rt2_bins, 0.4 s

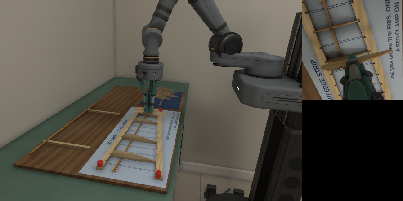R 497 102 877, 0 0 -100, -87 -50 0, 8. Base. Camera 331 940 1224, 18 -92 -34, -98 -20 4

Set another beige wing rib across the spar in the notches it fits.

0 128 201 128 128 128 128 242 128 128 128
